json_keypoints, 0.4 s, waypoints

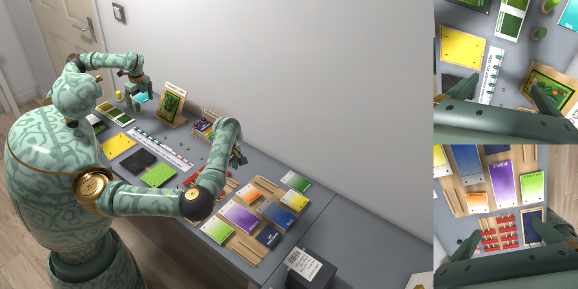R 531 -283 168, -1 -1 -100, -94 -34 1, 110. L 456 302 160, 0 1 -100, 94 34 1, 110. Base. Camera 43 -1001 1096, 40 63 -67, 85 -53 0
{"right": {"points": [532.1, -281.8, 287.9, 592.2, -260.7, 167.2, 469.8, -304.6, 168.7]}, "left": {"points": [455.6, 301.2, 279.6, 517.2, 324.5, 160.1, 395.1, 279.8, 159.2]}, "base": [0.0, 0.0, 0.000]}

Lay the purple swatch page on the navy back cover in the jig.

{"right": {"points": [532.0, -281.2, 287.9, 592.1, -260.3, 167.2, 469.7, -304.2, 168.7]}, "left": {"points": [455.4, 301.5, 279.5, 517.0, 324.8, 159.9, 395.0, 280.1, 159.0]}, "base": [12.3, 11.9, -0.056]}
